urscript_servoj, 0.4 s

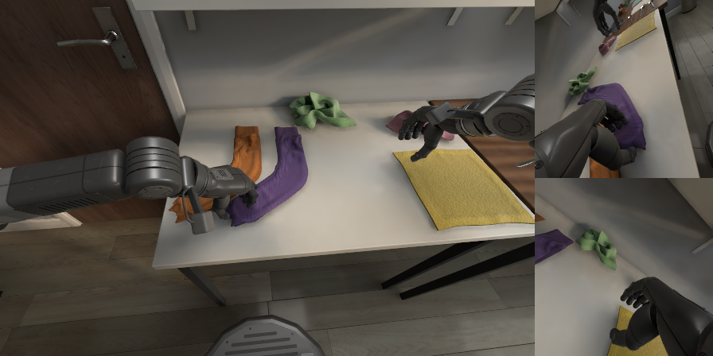R joints 83 81 -65 115 -115 66 -138, 510 -387 112, 8 0 -100, 99 -7 8, 52, tips 15 13 124, 21 80 125, 4 80 125, -13 81 122, -28 83 109. L joints 89 42 -84 125 66 -60 28, 414 32 37, 0 0 -100, -52 85 0, 42, tips 15 -19 124, 21 -75 125, 4 -75 125, -12 -75 122, -27 -78 110. Torso joints 174. Base. Head -5 42. Camera 163 -9 467, 61 -6 -79, -9 -100 1
servoj([1.4496, 1.4125, -1.1264, 2.0157, -2.0121, 1.1535, -2.4140]) # right
rq_move(117) # right
set_thumb([0.015, 0.013, 0.124]) # right
set_index([0.021, 0.080, 0.125]) # right
set_middle([0.004, 0.080, 0.125]) # right
set_ring([-0.013, 0.081, 0.122]) # right
set_little([-0.028, 0.083, 0.109]) # right
servoj([1.5567, 0.7330, -1.4681, 2.1850, 1.1586, -1.0436, 0.4854]) # left
rq_move(145) # left
set_thumb([0.015, -0.019, 0.124]) # left
set_index([0.021, -0.075, 0.125]) # left
set_middle([0.004, -0.075, 0.125]) # left
set_ring([-0.012, -0.075, 0.122]) # left
set_little([-0.027, -0.078, 0.110]) # left
set_torso([0.174])
set_base([0.000, 0.000, 0.0000])
set_head([-0.0874, 0.7316])

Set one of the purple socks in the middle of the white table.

set_index([0.021, 0.081, 0.125]) # right
set_middle([0.004, 0.081, 0.125]) # right
set_ring([-0.012, 0.080, 0.122]) # right
servoj([1.5220, 0.7136, -1.4862, 2.1605, 1.1121, -1.0240, 0.4862]) # left
rq_move(144) # left
set_thumb([0.015, -0.018, 0.124]) # left
set_index([0.021, -0.076, 0.125]) # left
set_ring([-0.012, -0.076, 0.122]) # left
set_base([0.000, 0.000, 0.0001])
